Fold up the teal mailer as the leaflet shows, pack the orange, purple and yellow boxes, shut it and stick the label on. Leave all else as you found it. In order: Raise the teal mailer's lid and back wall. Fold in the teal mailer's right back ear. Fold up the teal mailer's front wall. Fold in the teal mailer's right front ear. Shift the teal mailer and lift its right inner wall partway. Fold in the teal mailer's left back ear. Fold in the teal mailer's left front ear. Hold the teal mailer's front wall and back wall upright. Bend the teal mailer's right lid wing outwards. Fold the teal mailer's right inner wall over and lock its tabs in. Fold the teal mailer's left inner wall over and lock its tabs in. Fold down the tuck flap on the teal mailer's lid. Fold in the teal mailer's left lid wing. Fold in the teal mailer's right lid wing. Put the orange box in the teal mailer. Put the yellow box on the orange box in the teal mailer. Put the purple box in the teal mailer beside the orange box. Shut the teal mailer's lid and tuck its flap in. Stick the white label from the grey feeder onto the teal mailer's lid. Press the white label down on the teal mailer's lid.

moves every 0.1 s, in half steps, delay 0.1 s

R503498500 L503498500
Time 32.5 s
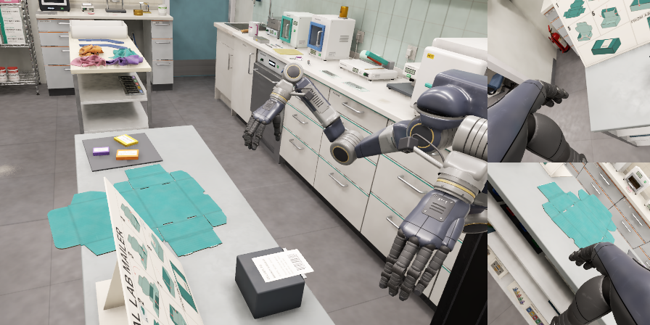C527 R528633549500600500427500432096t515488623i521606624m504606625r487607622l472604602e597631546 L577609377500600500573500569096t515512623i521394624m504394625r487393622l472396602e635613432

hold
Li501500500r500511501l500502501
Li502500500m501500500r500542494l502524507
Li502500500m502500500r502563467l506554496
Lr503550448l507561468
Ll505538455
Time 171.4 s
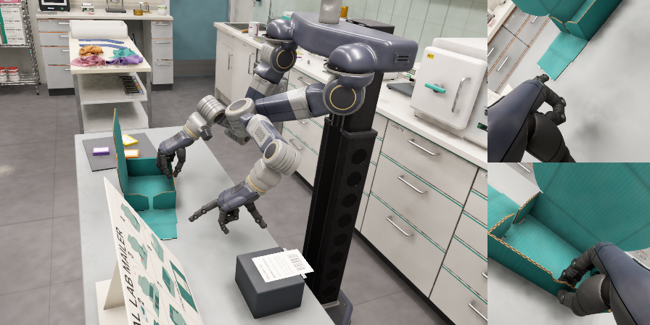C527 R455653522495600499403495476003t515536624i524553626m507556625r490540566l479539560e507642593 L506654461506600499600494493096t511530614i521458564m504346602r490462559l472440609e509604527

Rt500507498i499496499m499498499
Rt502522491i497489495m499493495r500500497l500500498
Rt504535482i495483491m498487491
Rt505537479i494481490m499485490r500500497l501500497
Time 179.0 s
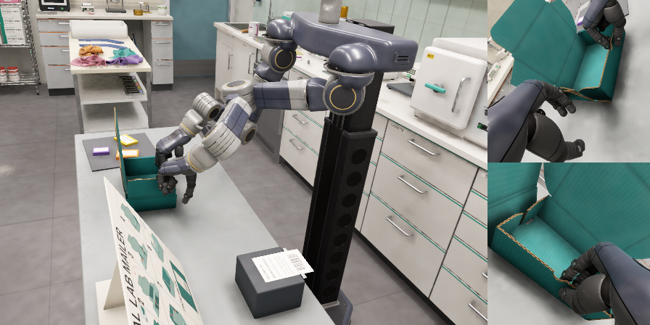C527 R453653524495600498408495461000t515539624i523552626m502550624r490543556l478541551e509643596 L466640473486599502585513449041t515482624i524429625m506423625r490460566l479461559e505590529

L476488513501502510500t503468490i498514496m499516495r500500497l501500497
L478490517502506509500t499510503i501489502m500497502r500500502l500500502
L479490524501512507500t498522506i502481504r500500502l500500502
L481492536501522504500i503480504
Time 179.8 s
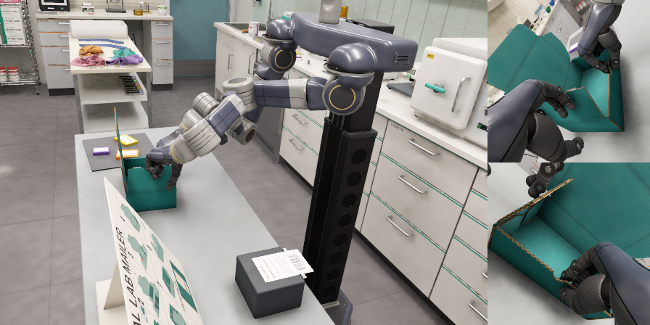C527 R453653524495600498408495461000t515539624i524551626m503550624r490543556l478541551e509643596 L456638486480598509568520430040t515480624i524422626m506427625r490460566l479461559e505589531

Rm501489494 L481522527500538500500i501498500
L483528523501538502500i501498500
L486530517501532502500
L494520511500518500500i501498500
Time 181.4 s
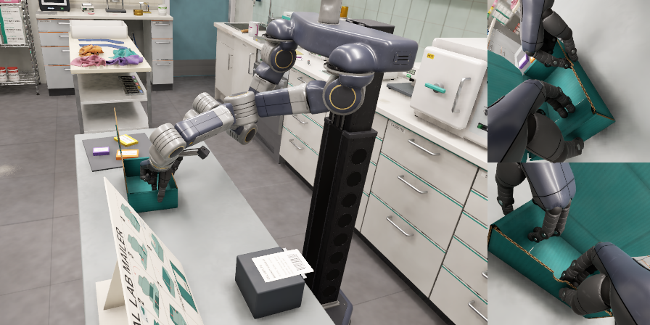C527 R453653524495600498408495461000t515539624i523551626m507551624r490543556l478541551e509643596 L451654492489599493534497406038t515480624i523427625m506427625r490460566l479461559e507598529

Rm497494497 L503518495
hold
Rm498492496 L503502497
Rm499490495
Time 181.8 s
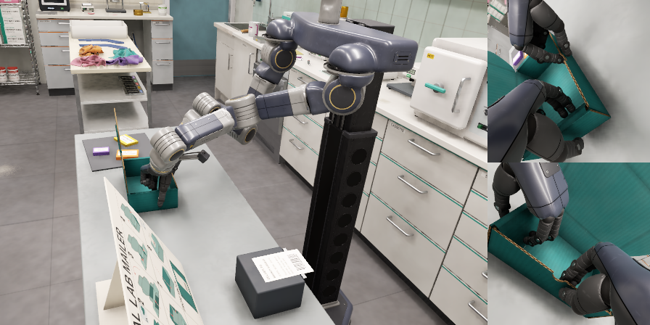C527 R453653524495600498408495461000t515539624i523551626m507551624r490543556l478541551e509643596 L451656492489599491534495406038t515480624i523427625m506427625r490460566l479461559e508601529

hold
Lt500498500i501500500m500502500
Rm497492496 Lt500496500i500499500m500505500
L503500497t500496500m500502500
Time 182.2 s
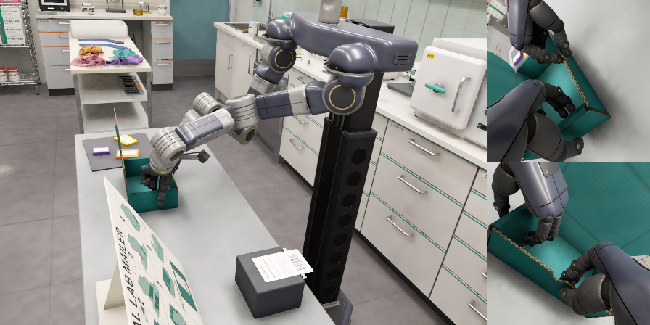C527 R453653524495600498408495461000t515539624i523551625m508551624r490543556l478541551e509643596 L451657492489599491534495406037t515479624i524426625m506427625r490460566l479461559e508601529

L503500495t500496500m500499500
Rm499490495 L503500495t500496500
L502500496
L502502496t500497500i500499500
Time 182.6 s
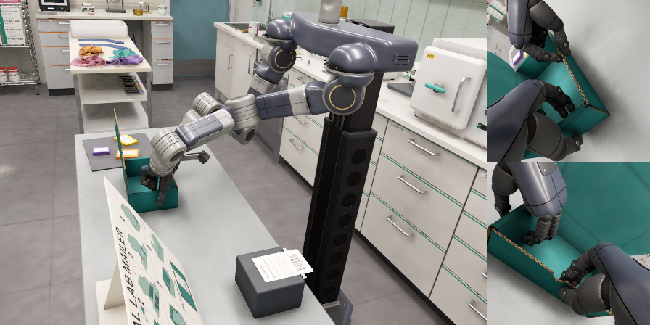C527 R453653524495600498408495461000t514539624i523551626m506551625r490543556l478541551e509643596 L452657491489599491534495406034t515474624i524425625m506426626r490460566l479461559e508601529

Lt500497500
L503500497t500497500
Lt500497500
Lt500497500
hold
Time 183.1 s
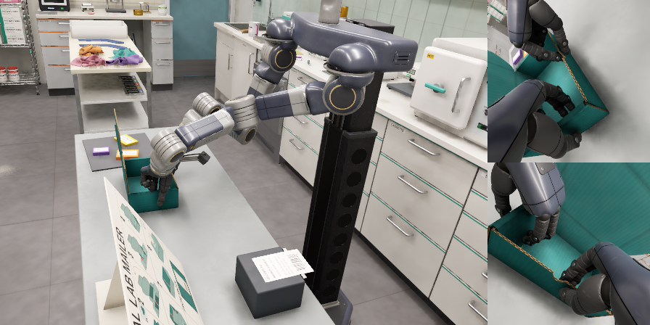C527 R453653524495600498408495461000t514539624i523551625m507551625r490543556l478541551e509643596 L452657490489599491534495406030t515469624i524423625m506425626r490460566l479461559e508601528

Lt499500500
L502498499508500503500t501491497i499506499m500507498r500499499
L503498497519500507500t503476491i499514498m499514496r500500497l500500497
L503496495525498510500t505464482i498520495m499520492l501500497
Rt504535481 L503496497528500510500t504467483i499516496m499516494r500500497e485488468
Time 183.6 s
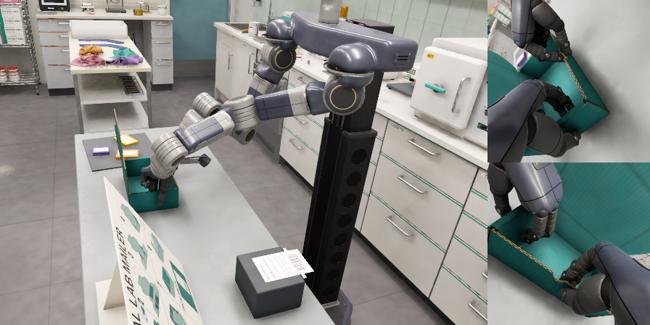C527 R453653524495600498408495461000t514539624i523551625m507551625r490543556l478541551e509643596 L452657490487599497534502406022t516466623i523428625m506429625r490460565l478461559e507601526

L503496497528500510500t504468483i499515496m500516494r500500497l501499498
L502494499528500510500t504469484r500500497l501499498
L503494500528500510500r500500497l500500498
L501494502528500510500r500500497l500500498
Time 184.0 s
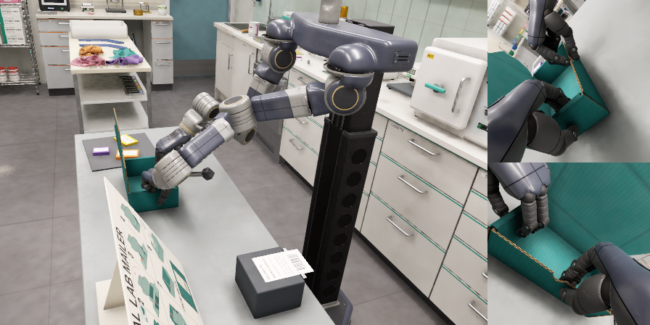C527 R453653524495600499408495461000t514539624i523551625m507551625r490543556l478541551e509643596 L452657489479596517534523409014t516461622i524433624m507433624r490460561l479460555e504599519

L503494503521502508500
Li498510497r500499497l500499498
hold
L501496507503500500500
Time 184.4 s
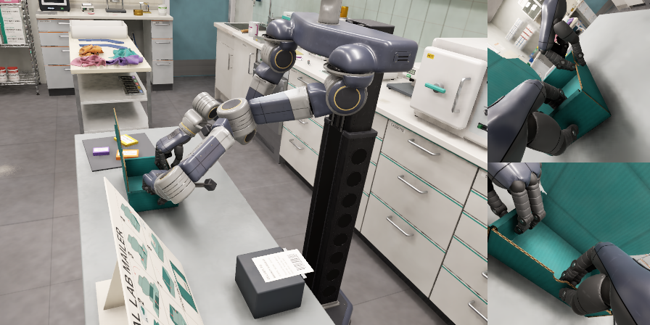C527 R453653524495600499408495461000t514539624i523551625m507551625r490543556l478541551e509643596 L452656489474592529532537412010t516460622i523435624m507435624r490459559l479460553e504600513

Lr499499498l500499499
hold
hold
L500496506517500504500t504468484i499513496m498516494r500499499l500500499
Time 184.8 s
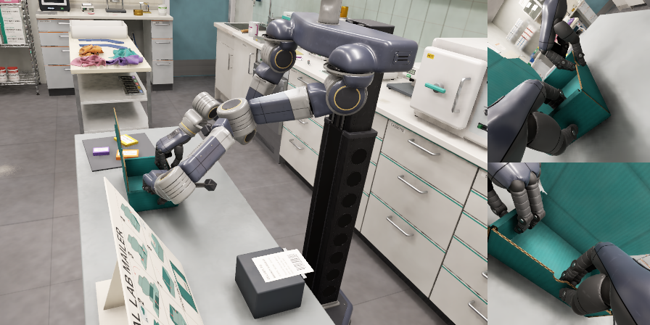C527 R453653524495600499408495461000t514539624i523551625m507551625r490543556l478541551e509643596 L452656489474592529532537413009t515460622i522436624m507435624r490458557l478458552e504600513

L501496504529500509500
L503496503522502507500
Li499511496m500515493
hold
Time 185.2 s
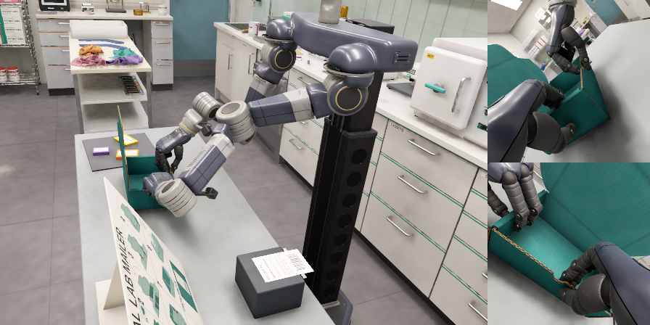C527 R453653524495600499408495461000t514539624i523551625m507551624r490543556l478541551e509643596 L452656489470587540531549418005t513457622i523438624m505437624r490457556l478458551e503601508

L501492510
hold
hold
L499496508490502495500t507473486i499510497m500514493
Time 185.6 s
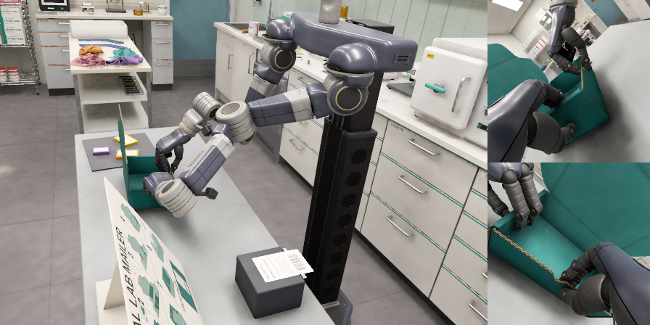C527 R453653525495600499408495461000t514539624i523551625m507551624r490543556l478541551e509643596 L452656489470587540531549418005t513457622i523438624m506437624r490457556l478458551e503601508

Rt505536481i493475485 L499496511478504487500t506477489i499508497m500512494e498488528
L498496513473504484500t505480491i500506498m500511495
L498498513473504484500t504482493i500505499m499509496
L499504511478502487500t503483493i500503499m499508497
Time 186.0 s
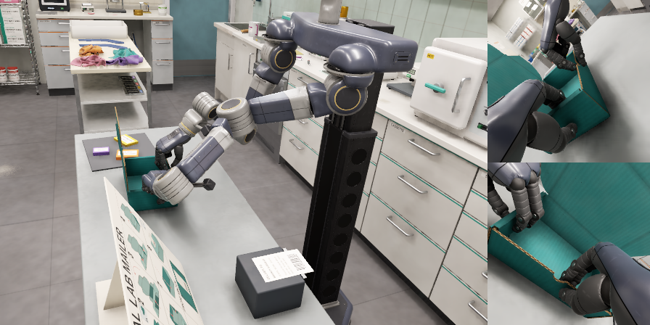C527 R452653525495600499408495462000t514539624i523550625m507551624r490543556l478541551e509643596 L452656489478593528533534412005t515458622i523438624m506438624r490457556l478458551e503599513

L498512510485502492500t503482493i499505499m499509497
L499518508492502494500
L501526507t502483494
L501532507t502483493m500508497
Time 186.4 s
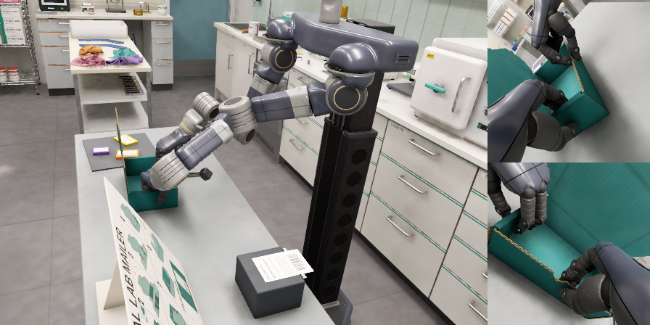C527 R453653525495600499408495462000t514539624i523551625m507551624r490543556l478541551e509643596 L452657489483597517534522409005t515458623i523438624m506438625r490458555l478458550e504600517

L501536507
L501538507
L501542507t502484493
R502500493
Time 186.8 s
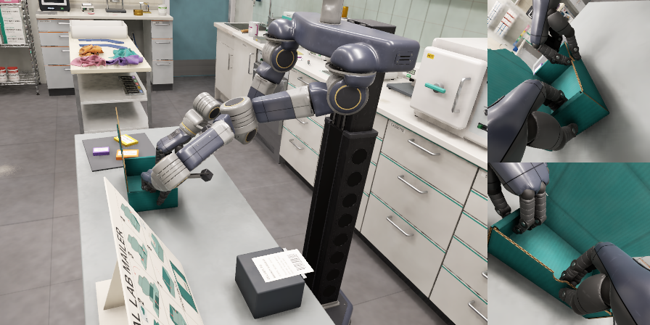C527 R453653525495600499408495462000t514539624i524551625m507551625r490543556l478541551e509643596 L452657489481597517533523409005t515458623i523438624m506438625r490457555l478458550e504600517

hold
hold
Rt506536481 L501522507
L501506507e498494504
L501502507
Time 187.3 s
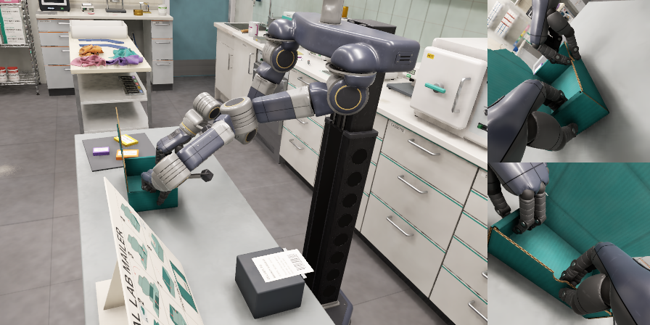C527 R453653525495600499408495462000t514539624i523551625m507551624r490543556l478541551e509643596 L452657489481597517533522408005t515457623i523438624m506438625r490457555l478458550e504600517

hold
hold
hold
Le510522499
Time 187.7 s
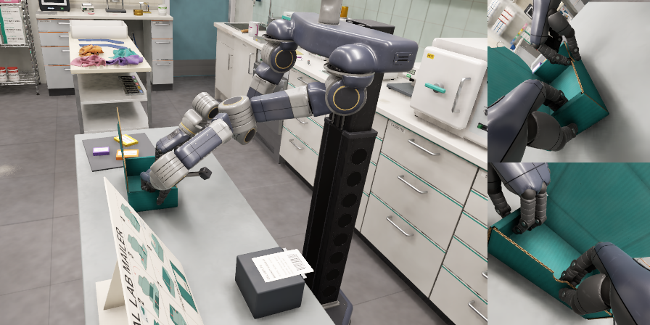C527 R453653525496600499408496462000t515539624i523550625m507550624r490543556l478541551e509643596 L452657489484597517534521408005t515458623i523438624m506438625r490457555l478458551e504599517

Le519544497
Le523552493
Le524550487
Le524548485
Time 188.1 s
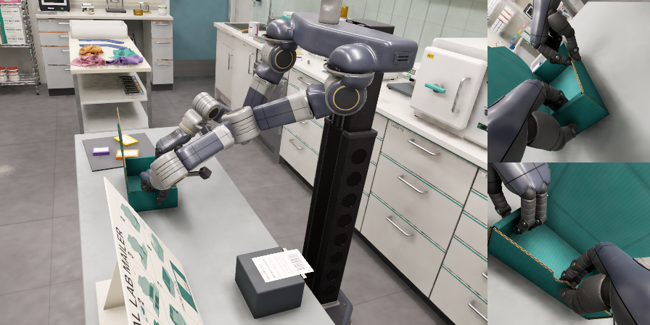C527 R453653525496600499408495461000t515539624i523550625m507550624r490543556l478541551e509643596 L452657489484597516534521408005t515458623i523438624m506438625r490457555l478458551e507607517

Le525546480
Le527544479
Le527540476
Le524536476
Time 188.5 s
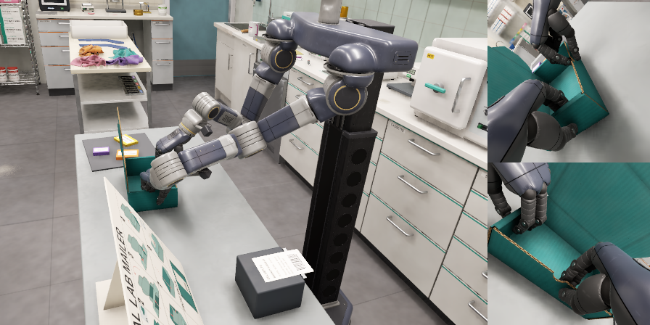C527 R453653525496600499408495461000t515539624i523550625m507550624r490543556l478541551e509643596 L452657489484597516534521408005t515458623i523438624m506438625r490457555l478458551e513616513

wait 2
Rt505533484i494478488m499492496 Lt503485494i500504498m500507497
Rt502516494i497489495m499497498 Lt501493498i500502500m500503499
Rt500499500i500501500m500501500 Lt500501500i500499500m500499500
Rt500498500i500502500m500502500 Lt500502500i500498500m500498500
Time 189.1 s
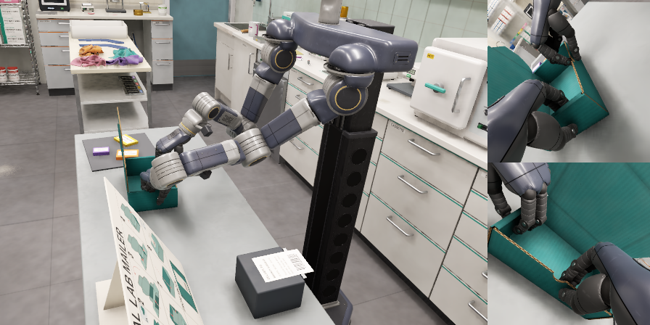C527 R453653525496600499408495461000t514538624i523551625m506551624r490543556l478541551e509643596 L452657489484597517534521408006t514459623i523438625m506438625r490457555l478458551e516621510

Rt500497500i500503500m500503500 Lt500502500i500497500m500497500
Rt501497500i500503500m500504500 Lt500503500i500496500m500496500
Rt501492500i501513501m500510501r500499502l500499502 Lt501515500i500490500m500491500r500501502l500501501
Rt501485500i500519500m500518501r500498506l501498505 Lt501519500i500490500m500491500r500502508l501502505
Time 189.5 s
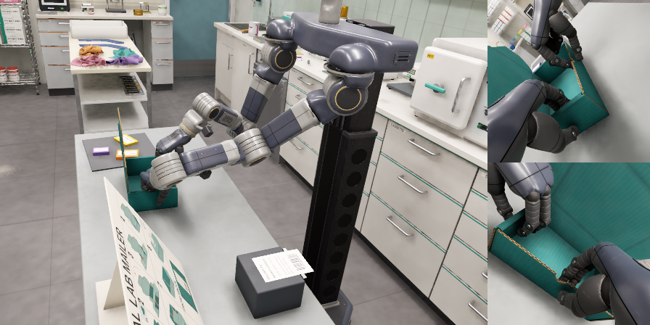C527 R453653524496600498408495461006t515534624i523555625m507555625r490543556l478541551e509643596 L452657489484597517534521408014t514462624i523434624m506433625r490457556l478458551e516621510

Rm500516500r500499504l500499504 Lt501514501i500494501m500495500r500501507l500501504
Rt500492500r501497504 Li500499501r500501506l500500504
Rm500504500r500498504l500500502 Lr500500506l500501504
Lt500501500r499500507l501501504
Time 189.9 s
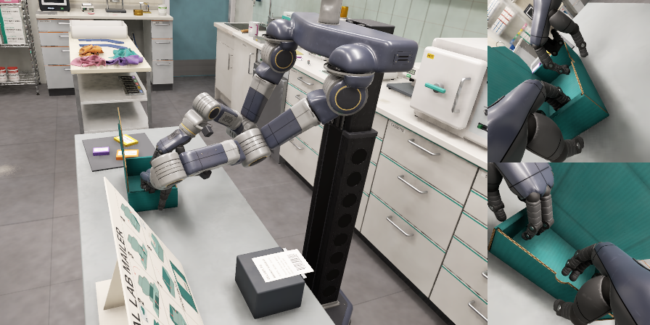C527 R453653524496600498408495461037t515521624i523573625m507572625r490540561l478540555e509643596 L452657489484597517534521408038t515479624i523426625m506427625r490459562l478460556e516621510

Rr500500502 Lr499500508
Rr500500502l500500502 Lr500500507
L501506504r500500505
R501480502r500501501 L504506507499500498500
